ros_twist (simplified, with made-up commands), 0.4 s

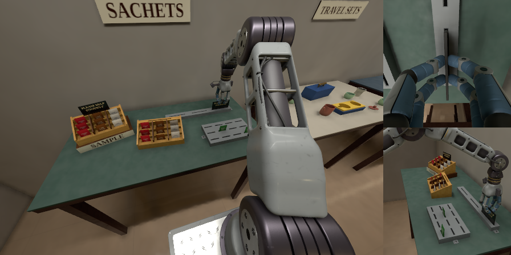R 969 -224 77, 0 0 -100, 100 0 0, 0, tips 19 -8 146, 18 7 146, -18 7 146, -18 -8 146. Camera 307 167 527, 71 -20 -68, -27 -96 0

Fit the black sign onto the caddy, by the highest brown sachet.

twist: {linear: {x: -0.012, y: 0.053, z: 0.178}, angular: {x: 0.00, y: 0.00, z: 0.00}}
gripper: {position: 0.000}
thumb: {thumb_x: 0.000, thumb_y: -0.003, thumb_z: 0.001}
index: {index_x: 0.000, index_y: 0.000, index_z: 0.000}
middle: {middle_x: 0.000, middle_y: 0.000, middle_z: 0.000}
ring: {ring_x: 0.000, ring_y: 0.000, ring_z: 0.000}
